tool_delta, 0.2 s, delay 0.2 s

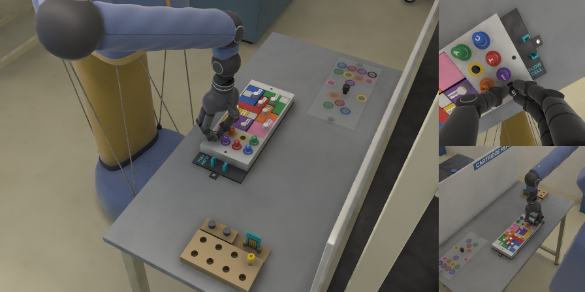R -1 1001 975, -9 100 0, -89 -8 -45, 6, tips 0 -16 176, 15 11 178, -15 14 179. Base. Camera 1916, 1 74 68, 100 -1 0

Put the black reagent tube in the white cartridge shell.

R500500500500500500509t500495500i500506500m500505500
